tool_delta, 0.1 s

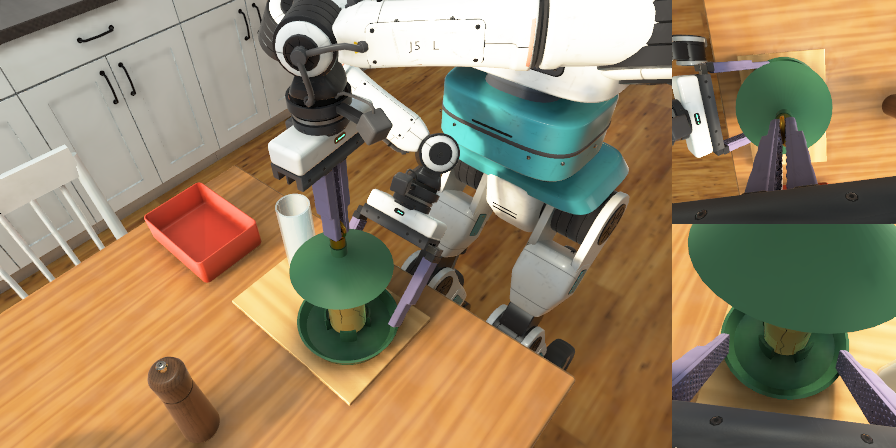R -14 652 483, -50 69 -52, -72 0 70, 128. L -42 457 455, 0 100 0, -64 0 -76, 6. Base. Camera 1450, -7 70 71, 100 9 0

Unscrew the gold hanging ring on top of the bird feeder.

R493501504500498499500 L499500500500500489540 B500500500
